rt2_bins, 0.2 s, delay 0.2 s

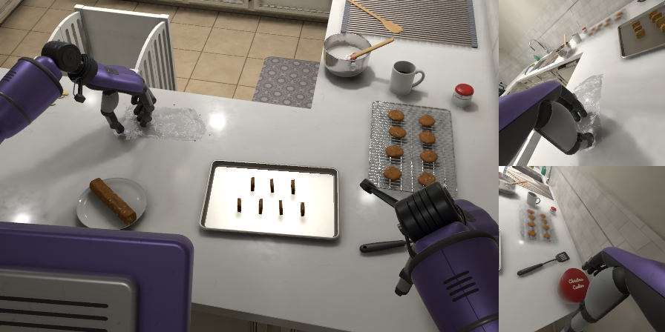R 853 8 249, 0 0 -100, 100 0 0, 168, tips 26 -18 216, 37 182 218, 7 183 219, -22 184 213, -49 181 180. L 580 1018 26, 0 0 -100, -100 7 0, 50, tips 26 -44 217, 36 -120 219, 7 -120 219, -22 -121 213, -48 -125 191. Camera 129 -352 1282, 38 58 -72, 83 -55 0

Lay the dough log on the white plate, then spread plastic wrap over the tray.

0 128 128 128 128 128 128 0 128 128 128 128 128 128 128 128 128 128 128 128 128 128 128 128 128 128 128 128 128 195 128 120 126 128 131 127 128 130 127 128 128 128 128 128 128
